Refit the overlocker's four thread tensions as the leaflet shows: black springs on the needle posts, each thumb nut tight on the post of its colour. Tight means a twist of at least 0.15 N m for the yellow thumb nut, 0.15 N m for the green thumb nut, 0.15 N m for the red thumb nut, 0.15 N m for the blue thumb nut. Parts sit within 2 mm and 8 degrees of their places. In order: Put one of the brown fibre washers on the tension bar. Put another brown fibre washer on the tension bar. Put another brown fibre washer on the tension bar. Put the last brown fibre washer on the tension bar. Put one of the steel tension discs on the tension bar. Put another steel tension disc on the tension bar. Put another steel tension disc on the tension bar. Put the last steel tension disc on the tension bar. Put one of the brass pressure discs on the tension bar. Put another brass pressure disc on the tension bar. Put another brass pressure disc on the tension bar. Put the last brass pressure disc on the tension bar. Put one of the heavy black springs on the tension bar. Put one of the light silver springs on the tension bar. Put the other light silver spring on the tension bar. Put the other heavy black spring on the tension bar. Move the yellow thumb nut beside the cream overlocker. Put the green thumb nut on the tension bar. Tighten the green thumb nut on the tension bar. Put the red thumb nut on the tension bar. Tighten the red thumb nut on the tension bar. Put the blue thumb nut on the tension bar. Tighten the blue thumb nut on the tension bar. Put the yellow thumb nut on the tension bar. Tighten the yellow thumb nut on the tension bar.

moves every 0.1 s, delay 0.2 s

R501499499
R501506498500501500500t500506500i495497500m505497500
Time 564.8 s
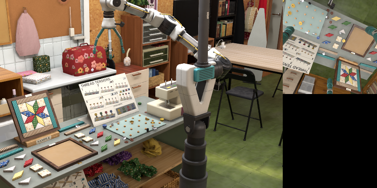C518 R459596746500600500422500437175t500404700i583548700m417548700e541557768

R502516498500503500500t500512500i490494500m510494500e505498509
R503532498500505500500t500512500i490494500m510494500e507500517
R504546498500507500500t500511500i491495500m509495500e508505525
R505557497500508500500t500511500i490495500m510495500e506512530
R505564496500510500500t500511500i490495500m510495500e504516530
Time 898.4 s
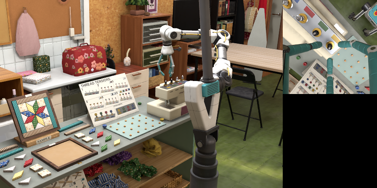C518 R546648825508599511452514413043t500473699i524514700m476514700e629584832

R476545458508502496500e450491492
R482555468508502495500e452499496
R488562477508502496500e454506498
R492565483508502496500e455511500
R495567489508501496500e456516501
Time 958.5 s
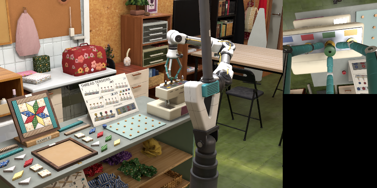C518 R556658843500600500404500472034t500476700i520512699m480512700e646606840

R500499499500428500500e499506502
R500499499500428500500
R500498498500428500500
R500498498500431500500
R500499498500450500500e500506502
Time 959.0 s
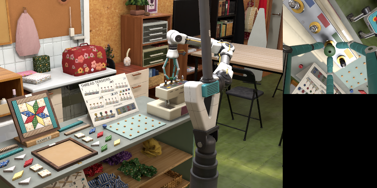C518 R557658843500600499474500404034t500476700i520512699m480512700e645608841

hold
hold
hold
hold
hold
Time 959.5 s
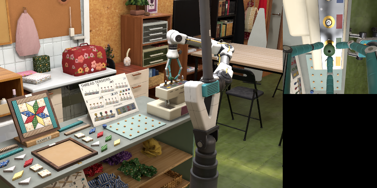C518 R557658843500600499527499404034t500476700i520512699m480512700e644610841

R500498499t500506500i496497500m505497500
R499498499
Rt500506500i496498500
R499499499t500502500i496498500m505497500
Rt500501500i496498500m500499500
R500499499501504500500t500507497i493496497m507495497
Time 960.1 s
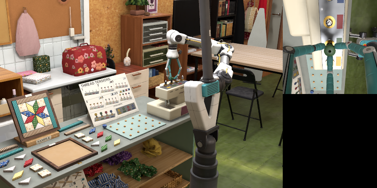C518 R556658843500600499527499404024t500482700i516509700m484510700e644610841

R500499499501522500500t500513495i486492494m515491493
R500499499501543500500t500515494i482490492m519488492
R500498498500559500500t500514496i482490493e504497498
R500498498500566500500i481490493
R500498498500568500500t500514496e504494497
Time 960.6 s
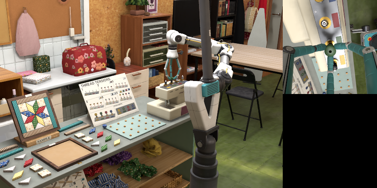C518 R556658843500600500490500400021t500484699i515508699m486510699e644609841

R500498498500569500500m518487492
R500498498501569500500t500515495i480490492e503494497
R500498498501568500500m519487492
R499498498500568500500t500516495i479489492m520487492e504492496
R499498499500568500500
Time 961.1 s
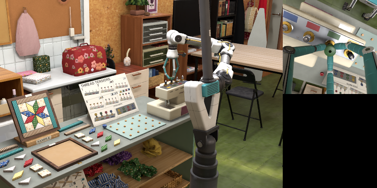C518 R556658843500600500417500444021t500484699i515508699m486509699e645607840

R500498499500569500500
R500498499500569500500
R500498498500568500500e502494497
R499498498500568500500i478491492m518486492
R499498498501568500500
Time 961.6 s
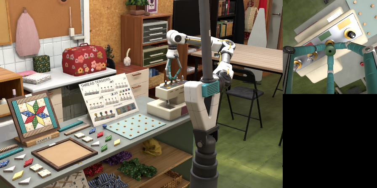C518 R556658843500600500407500536021t500483699i516507699m487510699e646604839

R499498498501569500500i477492492m517484492e503492496
R499498499501569500500
R499498499500569500500i476493492
R499498499500569500500i476495492m516482492e503491495
R500498499500565500500i476500492m514478491
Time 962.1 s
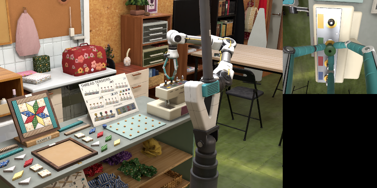C518 R556658843500600500477500597021t500483699i516504699m488512699e646600837

R501498499501547500500i476503492m513475491
R500498499501527500500i475503492m512474491
R501498498i476504492m511473491
Ri477506493m511472491
hold
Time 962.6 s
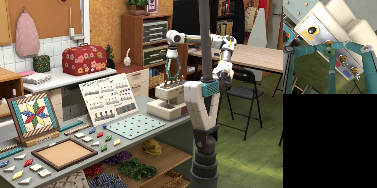C518 R556658843500600500545500589020t500483699i514502698m489514699e647597836

R501498498500500500500
Rt500509497i490500497m508489496
Rt500501500i500499500m501500500
Rt500499500i501500500m499500500
R501498498t500498500i501501500m497500500
Rt500498500i500502500m497500500
Rt500498500i501502500m497501500
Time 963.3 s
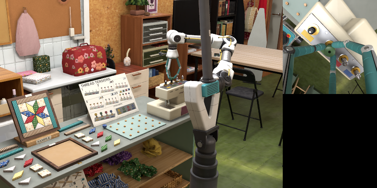C518 R556658843500600500546500589023t500482699i517502698m489516699e647597836

Rt500495500i504507500m494500500
Ri505509501m493498500
Ri503507501
Rt500499500m497498500
R500497498
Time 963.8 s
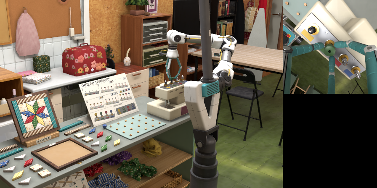C518 R556658843500600500546500589034t500476699i521509699m482515699e647597836

R500494498m499499500
R499489499500498500500
R498483500500495500500
R494484503500490500500
R487490507500484501500
